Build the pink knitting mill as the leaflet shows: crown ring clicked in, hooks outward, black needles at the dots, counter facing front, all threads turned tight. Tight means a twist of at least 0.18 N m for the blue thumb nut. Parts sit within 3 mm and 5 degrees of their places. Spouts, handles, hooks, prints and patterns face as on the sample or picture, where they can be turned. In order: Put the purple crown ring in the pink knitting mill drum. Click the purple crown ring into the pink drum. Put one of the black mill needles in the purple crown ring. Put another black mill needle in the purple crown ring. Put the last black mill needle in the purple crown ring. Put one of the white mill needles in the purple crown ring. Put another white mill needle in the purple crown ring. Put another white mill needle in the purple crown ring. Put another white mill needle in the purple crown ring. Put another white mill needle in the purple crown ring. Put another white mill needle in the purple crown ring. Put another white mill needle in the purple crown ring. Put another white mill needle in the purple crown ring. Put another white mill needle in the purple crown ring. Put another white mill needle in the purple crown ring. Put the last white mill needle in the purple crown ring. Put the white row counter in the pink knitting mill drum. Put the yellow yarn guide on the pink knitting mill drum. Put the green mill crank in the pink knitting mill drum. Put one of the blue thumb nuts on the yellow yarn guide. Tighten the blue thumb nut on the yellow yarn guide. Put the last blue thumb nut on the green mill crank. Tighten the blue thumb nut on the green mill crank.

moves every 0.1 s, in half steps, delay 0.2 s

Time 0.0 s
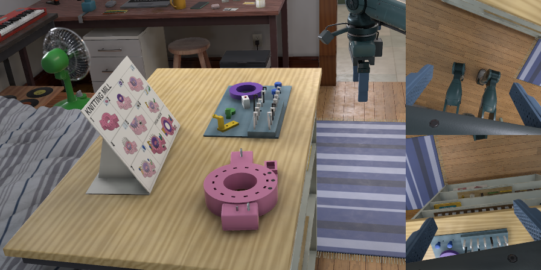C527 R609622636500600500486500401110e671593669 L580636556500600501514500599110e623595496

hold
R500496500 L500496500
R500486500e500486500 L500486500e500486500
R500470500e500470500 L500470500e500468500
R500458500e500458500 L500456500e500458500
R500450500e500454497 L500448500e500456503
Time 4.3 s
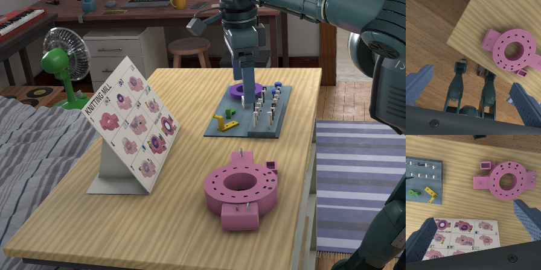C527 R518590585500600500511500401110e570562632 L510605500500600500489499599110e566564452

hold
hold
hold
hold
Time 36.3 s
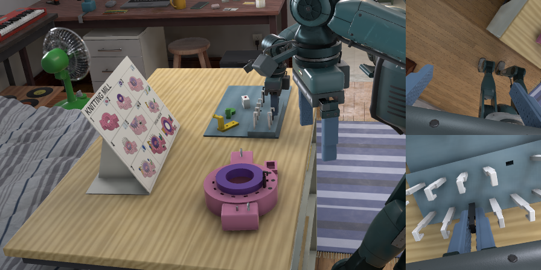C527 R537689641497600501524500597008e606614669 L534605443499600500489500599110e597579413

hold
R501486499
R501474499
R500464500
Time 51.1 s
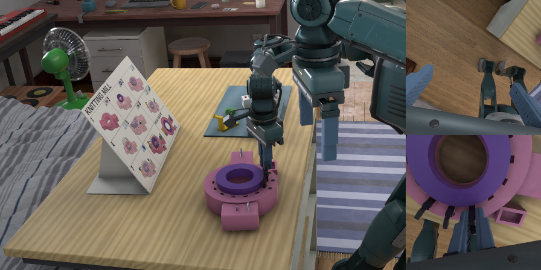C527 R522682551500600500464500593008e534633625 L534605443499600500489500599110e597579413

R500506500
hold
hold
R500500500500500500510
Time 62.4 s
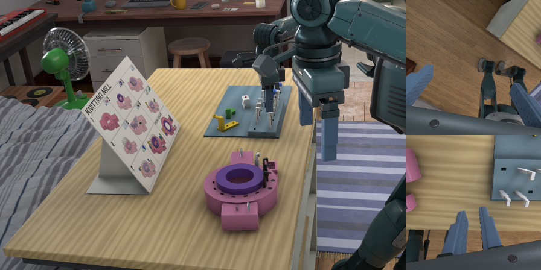C527 R531671613497600500503500600018e582621666 L534605443499600500489500599110e597579413

R508558542499522501500
R502566518500510500500
R500556503
R499542499
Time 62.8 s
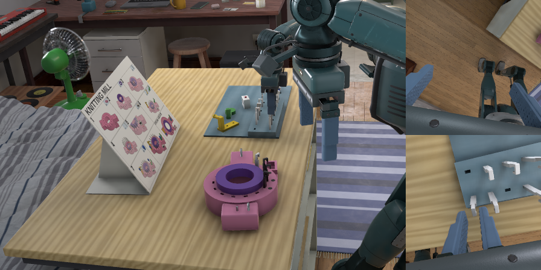C527 R533683626497600501523500597018e596617668 L534605443499600500489500599110e597579413

R499522499
hold
hold
R500500500500500500489
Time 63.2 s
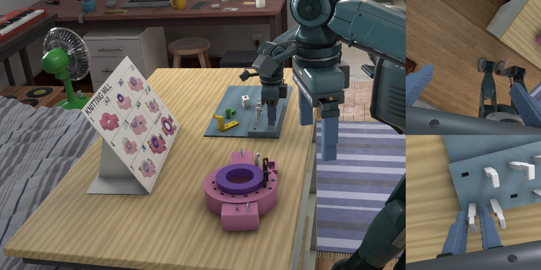C527 R533689626497600501523500597018e594618668 L534605443499600500489500599110e597579413

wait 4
R500500500500500500497
hold
hold
R500488500
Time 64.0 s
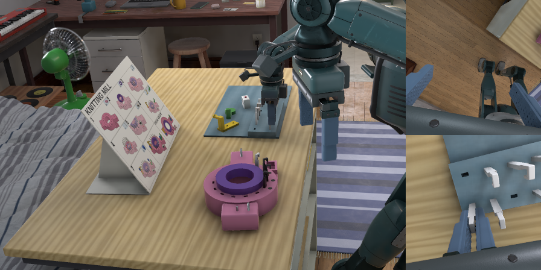C527 R533689626497600501523500597008e594618668 L534605443499600500489500599110e597579413

R500474500
R500464500
R501460496500498500500
R495450479500482500500
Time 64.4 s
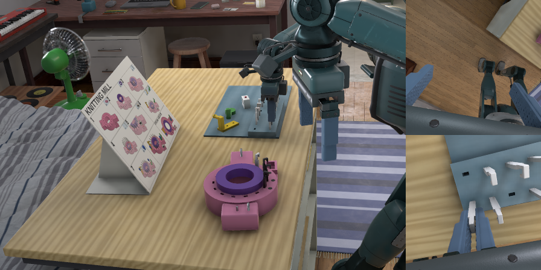C527 R533684626497600501523500597008e595617668 L534605443499600500489500599110e597579413

R486444455500462500500
R476454430501448499500
R470470414501440499500
R464480406500438500500e395518470
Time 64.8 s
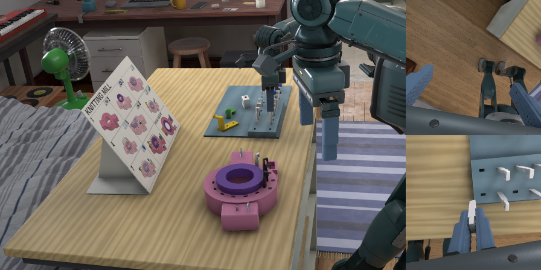C527 R531674619497600501504500600008e592618668 L534605443499600500489500599110e597579413

R464484403500438500500
R465486404500438500500
R466488403499438499500
R465486401499438499500
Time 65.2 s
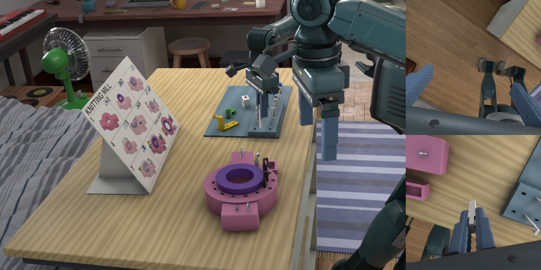C527 R523669596497600500454499589008e565623659 L534605443499600500489500599110e597579413

R464486403500438500500
R465490404500438500500
R467500405499438501500
R471524425499448501500
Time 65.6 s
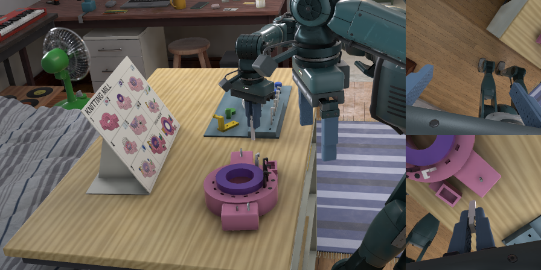C527 R516667577499600499422499562008e550625648 L534605443499600500489500599110e597579413

R477544445499460501500
R487544472499478501500
R495530493
R499514501
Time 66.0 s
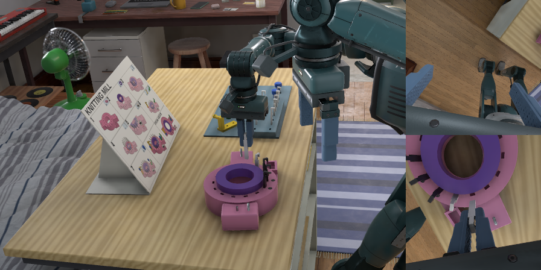C527 R510673562499600498405500531008e538628634 L534605443499600500489500599110e597579413

hold
R500502500
hold
hold
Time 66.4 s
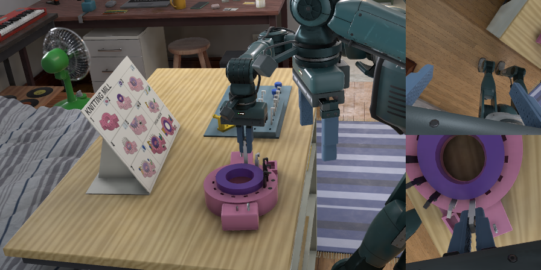C527 R510676562498600498405499530008e538630633 L534605443499600500489500599110e597579413

R500502500
R501506499
R501510499
R500510500
R500510500
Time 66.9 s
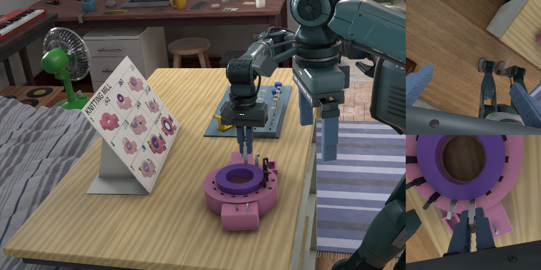C527 R510676562498600498405499530008e538630633 L534605443499600500489500599110e597579413

R500512500
R500512500
R500512500
R500512500
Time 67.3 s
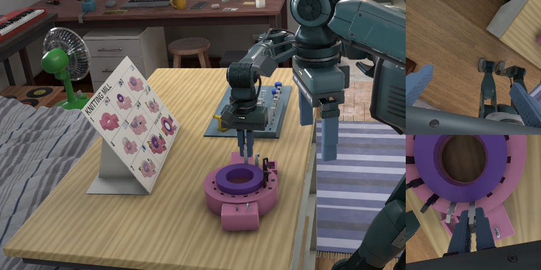C527 R510679562498600498405499530008e538631633 L534605443499600500489500599110e597579413

R500512500
R500510500
R500510500
R500512500
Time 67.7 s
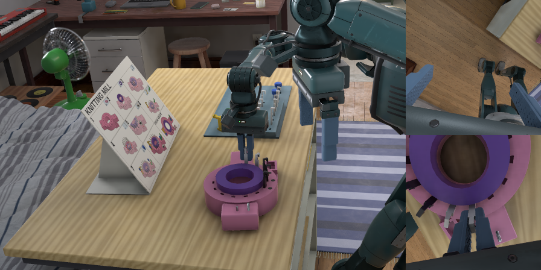C527 R510682562498600498405499530008e539633633 L534605443499600500489500599110e597579413

R500512500
R500510500
hold
hold
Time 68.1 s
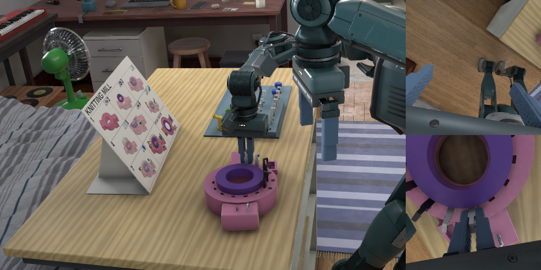C527 R510684562498600498405499530008e539633633 L534605443499600500489500599110e597579413

R500500500500500500510
hold
hold
hold
